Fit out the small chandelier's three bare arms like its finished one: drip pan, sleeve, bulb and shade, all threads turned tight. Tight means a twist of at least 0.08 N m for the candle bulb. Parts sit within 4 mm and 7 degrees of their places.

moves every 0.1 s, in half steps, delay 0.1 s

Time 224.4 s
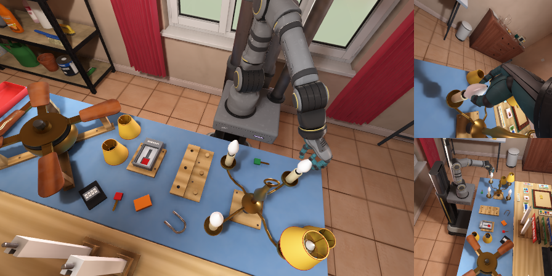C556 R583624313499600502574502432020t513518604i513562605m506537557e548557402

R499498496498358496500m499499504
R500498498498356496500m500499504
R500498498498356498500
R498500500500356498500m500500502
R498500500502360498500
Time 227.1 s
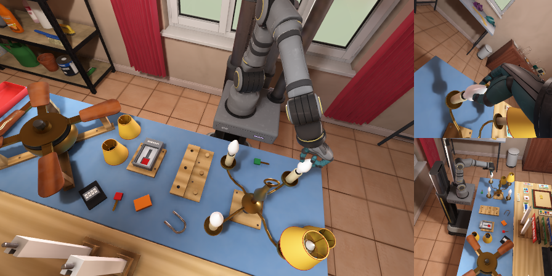C556 R583624313500600501578501438011t512523604i513557605m505536557e548557403

R498500498498616500500
R498500498498610500500t502508498m500500498
R498500500498610500500
R498500500498612500500
R498500500500622502500m500501499
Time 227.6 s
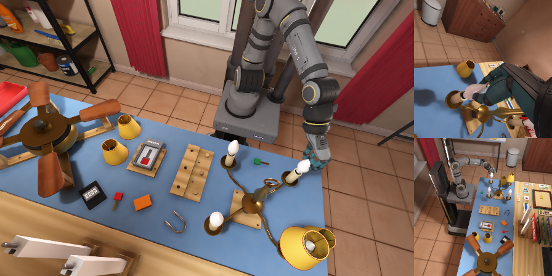C556 R583624313501600501510501400011t513524604i513557605m505536554e553558410

R498500500500630502500
R498500500498636502500
R498498500498640502500
R496498501498642502500e476526334
R498498500498640502500
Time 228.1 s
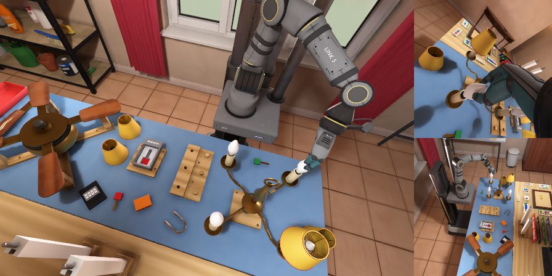C556 R583625313501600501428502431011t514524604i513558605m505537553e552559390

R498500500501624504500
R498500500501604504500
R498500500501568504500
hold
R498500502
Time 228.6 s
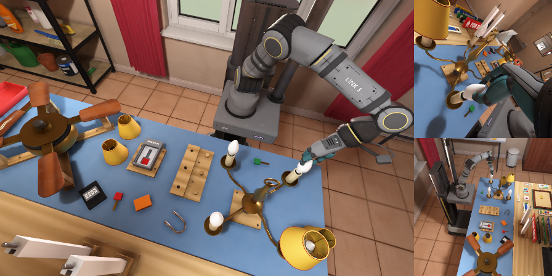C556 R583624313500600499400500497012t514523604i514556605m505537553e554566371

hold
hold
hold
R498500500502490500500t500505499i501494498
R498500500502472500500t499500500i500499500
